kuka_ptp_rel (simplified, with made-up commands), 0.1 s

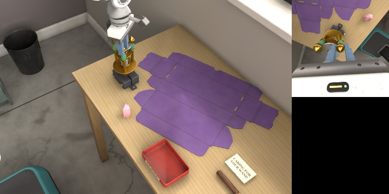R joints 3 39 81 0 59 54, 682 -32 200, 1 0 -100, -84 -54 -1, 23. Torso joints 482. Camera 292 -730 926, 36 51 -78, 82 -58 -1

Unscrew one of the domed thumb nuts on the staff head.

PTP_REL {A1 0.02, A2 -0.01, A3 -0.01, A4 0.10, A5 0.00, A6 -11.86}
GRIP(17.3)
